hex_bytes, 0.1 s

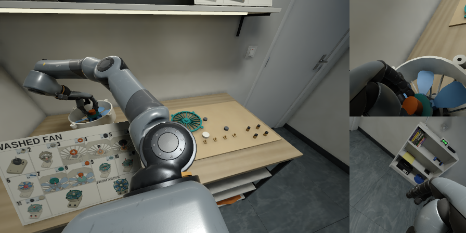R 439 284 -252, 0 100 0, 97 0 25, 96, tips 17 -13 122, 29 106 123, 6 107 125, -18 107 121. L -458 382 514, 2 100 0, -37 0 -93, 28, tips 17 -22 124, 25 -68 125, 6 -66 125, -13 -40 63. Base. Head 76 40. Camera 551, 0 64 77, 100 0 0

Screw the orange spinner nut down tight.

8008008008008008000008008008008008008008008008008008008008008008008008025599EF8008118008077EC8008007EA800800800812800800800800800
